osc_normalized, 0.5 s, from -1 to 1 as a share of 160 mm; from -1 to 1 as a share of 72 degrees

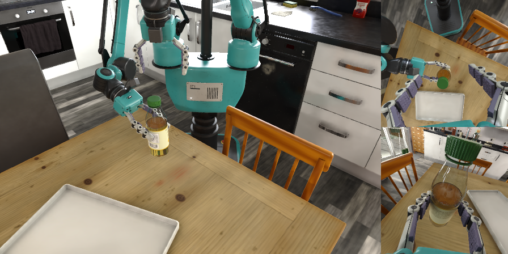R 627 -131 143, 50 76 -42, 84 -55 0, 62. L 573 -108 319, -16 0 -99, 4 100 0, 113. Camera 1331 40 665, -81 -7 -58, -8 100 -1

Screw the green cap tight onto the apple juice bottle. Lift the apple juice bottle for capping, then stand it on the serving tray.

[0.621, -0.242, 0.006, 0.001, -0.002, -0.247, 0.04, -0.069, 0.032, 0.013, 0.000, 0.000, 0.000, -0.99]
